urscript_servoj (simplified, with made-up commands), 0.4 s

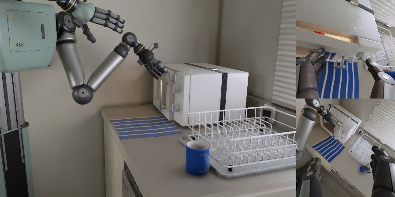R joints 154 32 -139 130 -1 6 -166, 468 51 463, 31 76 -57, 93 -11 35, 126, tips 0 -75 145, 23 74 147, 0 74 147, -23 74 147. L joints 20 -9 46 134 -9 -99 97, 491 498 265, 66 30 -69, 64 -71 30, 104, tips 0 62 145, 23 -61 147, 0 -59 147, -23 -60 147. Torso joints 898. Camera 1093 -802 466, -45 86 -23, 88 47 1
right: servoj([2.6948, 0.5516, -2.4174, 2.2669, -0.0137, 0.1122, -2.8972])
right: rq_move(0)
right: set_thumb([0.000, -0.075, 0.145])
right: set_index([0.023, 0.074, 0.147])
right: set_middle([0.000, 0.074, 0.147])
right: set_ring([-0.023, 0.074, 0.147])
left: servoj([0.3534, -0.1526, 0.8007, 2.3366, -0.1642, -1.7332, 1.6934])
left: rq_move(45)
left: set_thumb([0.000, 0.062, 0.145])
left: set_index([0.023, -0.061, 0.147])
left: set_middle([0.000, -0.059, 0.147])
left: set_ring([-0.023, -0.060, 0.147])
set_torso([0.898])

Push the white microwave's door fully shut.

right: servoj([2.6845, 0.5416, -2.4153, 2.2538, -0.0116, 0.1147, -2.8965])
left: servoj([0.3348, -0.1068, 0.7734, 2.2206, -0.1954, -1.6550, 1.6728])
left: set_index([0.023, -0.060, 0.147])
left: set_middle([0.000, -0.060, 0.147])
